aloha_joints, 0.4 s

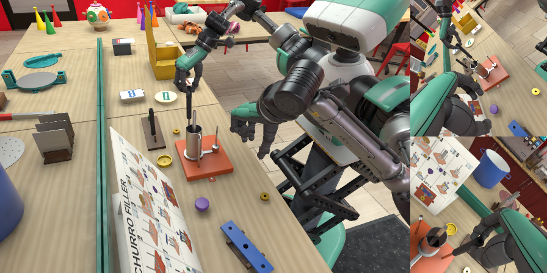R joints 149 56 -120 117 90 -61 50, 530 -157 262, 1 3 -100, 98 21 2, 9, tips 15 35 124, 24 58 125, 6 60 125, -10 43 56, -22 42 51. L joints 98 57 -54 93 119 -99 -42, 483 217 317, 0 0 -100, -3 100 0, 45, tips 15 -17 124, 23 -77 125, 6 -77 125, -10 -40 66, -21 -39 59. Torso joints 204. Base. Camera 736 607 690, -26 -74 -62, -95 30 4
[1.715, 1.000, -0.936, 1.623, 2.083, -1.725, -0.734, 0.46, 0.015, -0.017, 0.124, 0.023, -0.077, 0.125, 0.006, -0.077, 0.125, -0.010, -0.040, 0.066, -0.021, -0.039, 0.059, 2.595, 0.974, -2.096, 2.041, 1.576, -1.068, 0.868, 0.09, 0.015, 0.035, 0.124, 0.024, 0.058, 0.125, 0.006, 0.060, 0.125, -0.010, 0.043, 0.056, -0.022, 0.042, 0.051, 0.204, 0.000, 0.000, 0.000]

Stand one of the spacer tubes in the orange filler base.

[1.714, 0.999, -0.936, 1.623, 2.082, -1.724, -0.734, 0.47, 0.015, -0.016, 0.124, 0.023, -0.077, 0.125, 0.006, -0.077, 0.125, -0.010, -0.040, 0.067, -0.021, -0.039, 0.059, 2.534, 0.997, -2.138, 2.098, 1.456, -1.004, 0.938, 0.00, 0.016, 0.047, 0.120, 0.023, 0.051, 0.123, 0.006, 0.056, 0.123, -0.010, 0.042, 0.056, -0.021, 0.041, 0.051, 0.204, 0.000, 0.000, 0.000]
